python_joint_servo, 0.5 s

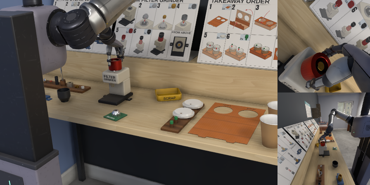R joints 123 23 46 119 61 55 -70, 475 -18 174, -1 1 -100, 100 -5 -1, 69, tips 13 -2 105, 19 80 105, 6 81 105, -9 34 55. Torso joints 827. Base. Camera -827 -889 603, 81 47 -35, 49 -87 -5
arm.servo_j([2.140, 0.401, 0.801, 2.076, 1.061, 0.959, -1.230])
arm.gripper.move(0.069)
arm.move_thumb(0.013, -0.002, 0.105)
arm.move_index(0.019, 0.080, 0.105)
arm.move_middle(0.006, 0.081, 0.105)
arm.move_ring(-0.009, 0.034, 0.055)
torso.move(0.827)
base.move(0.000, 0.000, 0.000)

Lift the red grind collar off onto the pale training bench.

arm.servo_j([1.961, 0.089, 0.948, 1.596, 1.698, 1.596, -0.451])
arm.gripper.move(0.070)
arm.move_thumb(0.012, -0.002, 0.105)
arm.move_index(0.019, 0.081, 0.105)
torso.move(0.828)
